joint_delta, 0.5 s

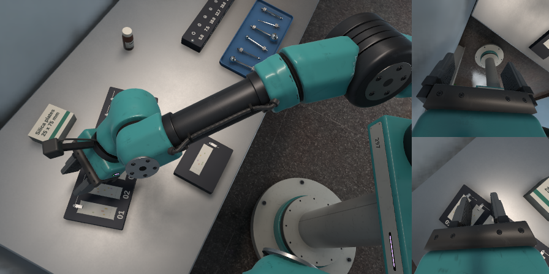R joints -18 73 50 3 22 148, 896 67 68, 54 47 -70, 65 -76 0, 40. L joints -5 32 94 -24 59 18, 646 290 223, 0 0 -100, 0 -100 0, 94. Camera 733 197 678, -12 -39 -91, -98 -10 17

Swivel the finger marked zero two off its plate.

R509520488516492477500
